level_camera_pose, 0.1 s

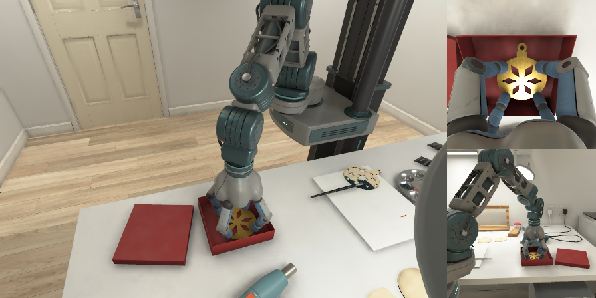R 28 504 400, 0 100 1, 88 0 -48, 74, tips 0 -46 157, 46 0 157, 0 47 157, -46 0 157. Camera 1287, -1 59 80, 100 1 0
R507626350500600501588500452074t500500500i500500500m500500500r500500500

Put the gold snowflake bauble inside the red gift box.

R507626350500600501588500452070t500498500m500499500
